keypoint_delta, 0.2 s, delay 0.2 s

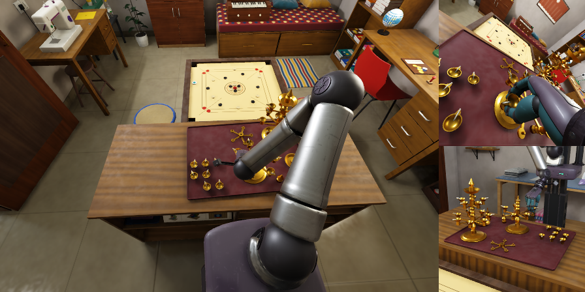R 93 786 449, 1 100 6, 17 -6 98, 12, tips 16 33 124, 24 60 125, 6 60 125, -10 43 56, -22 42 51. Base. Head -6 54. Camera 1710, 0 81 58, 100 0 0

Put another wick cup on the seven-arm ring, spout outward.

R501511500502499512498501488t501509498i499494499m500497499r500500500l501499501 B500500500 E500500
